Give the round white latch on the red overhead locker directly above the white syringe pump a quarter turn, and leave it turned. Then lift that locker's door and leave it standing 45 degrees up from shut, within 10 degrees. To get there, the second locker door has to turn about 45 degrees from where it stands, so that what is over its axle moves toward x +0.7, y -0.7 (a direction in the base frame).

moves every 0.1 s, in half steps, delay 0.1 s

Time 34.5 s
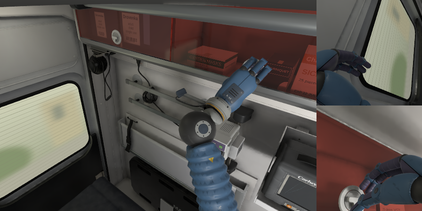C531 R564554380558508581544413477031t515518644i523564643m506565642r490565637e546664265 L297613383500600500511500401116t515527639i523389642m506389642r490388637e247621264

hold
R498494495
hold
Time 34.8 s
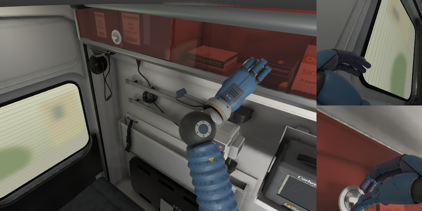C531 R564554380558508581544413477032t515518645i523564643m506565642r490565637e546664265 L297613382500600500511500401116t515527639i523389642m506389642r490388637e248621264

L497496497
R494492493
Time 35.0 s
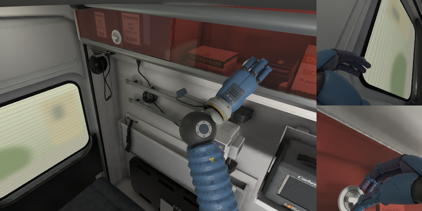C531 R565554380558508581544413477032t515518645i523564643m506565642r490565637e546664265 L298613382500600500511500401116t515527639i523389642m506389642r490388637e248621264

R493490492
R494490493
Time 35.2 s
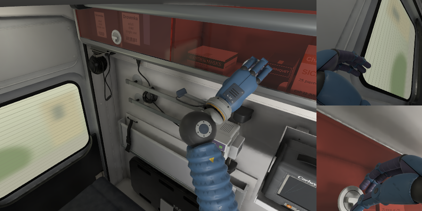C531 R564553380558508581544413477032t515518645i523564643m506565642r490565637e546664265 L298613383500600500511500401116t515527639i523389642m506389642r490388637e248621264

hold
hold
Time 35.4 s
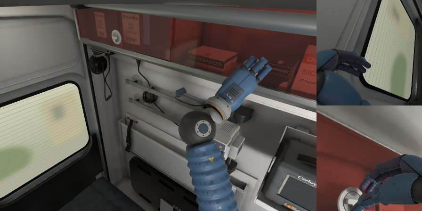C531 R564553380558508581544413477032t515518645i523564643m506565642r490565637e546663265 L297613382500600500511500401116t515527639i523389642m506389642r490388637e248621264

hold
R499496497
R499498502
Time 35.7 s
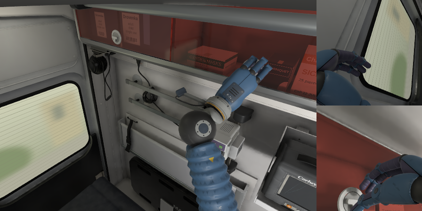C531 R564553380558508581544413477032t515518645i523564643m506565642r490565637e546663265 L298613382500600500511500401116t515527639i523389642m506389642r490388637e248621264

R502498505501500498500
R502498505
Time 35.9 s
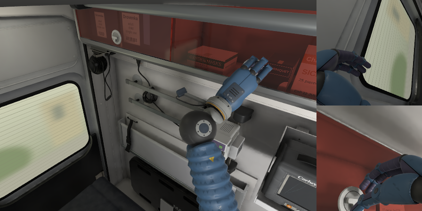C531 R565553381558508581544413477032t515518645i523564643m506565642r490565637e546663265 L298613382500600500511500401116t515527639i523389642m506389642r490388637e248621264

R502498505
R502498505
